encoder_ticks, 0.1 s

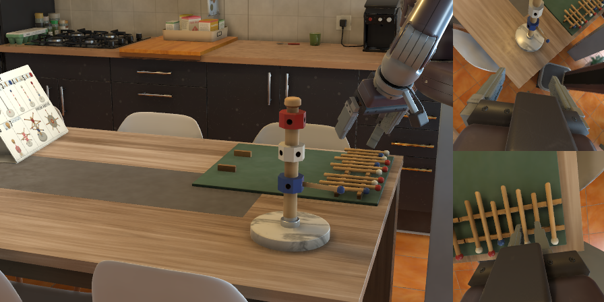R joints 109 66 30 73 -105 -25 33, 12 -601 819, 37 -20 -91, -56 -83 -4, 26. L joints 19 20 40 83 -135 -58 44, 452 179 1100, 5 -62 -79, -100 -8 0, 94. Torso joints 845. Base. Camera 1072 1366 1445, -26 -92 -29, -96 27 -1
3293,2801,2385,2874,851,1760,2422,26,2261,2273,2501,2988,514,1388,2552,94,845,0,0,2048

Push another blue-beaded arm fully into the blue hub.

3303,2814,2378,2847,853,1763,2408,26,2260,2274,2501,2988,514,1389,2553,94,845,0,0,2048
